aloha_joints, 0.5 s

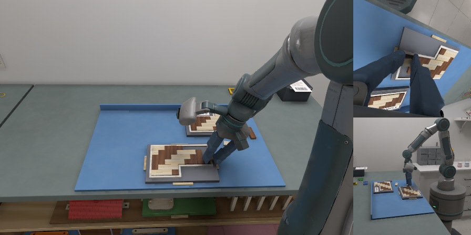R joints 16 7 130 27 48 -23, 409 -20 52, 7 33 -94, 20 92 33, 18. Torso joints 29. Base. Camera -37 245 597, 75 -26 -61, -30 -95 4
[0.275, 0.127, 2.262, 0.468, 0.835, -0.394, 0.20, 0.029, 0.000, 0.000, 0.000]

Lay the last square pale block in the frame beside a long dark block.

[0.259, 0.118, 2.284, 0.495, 0.808, -0.361, 0.18, 0.029, 0.000, 0.000, 0.000]
